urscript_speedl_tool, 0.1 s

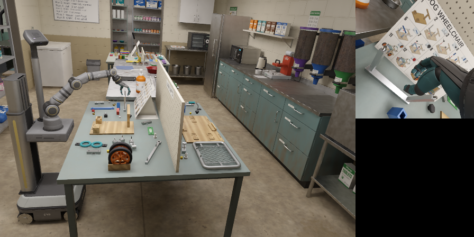R -411 698 2152, 0 100 0, 99 0 16, 36, tips 13 15 104, 18 64 105, 3 64 105. Base. Camera 831, 3 38 92, 100 -8 0

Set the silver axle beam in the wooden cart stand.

speedl(in_tool([0.001, -0.001, 0.118, 0.00, 0.00, 0.00]), a=5)
rq_move(141)
set_thumb([0.000, 0.000, 0.000])
set_index([0.000, 0.000, 0.000])
set_middle([0.000, 0.000, 0.000])
set_base([0.000, 0.000, 0.00])
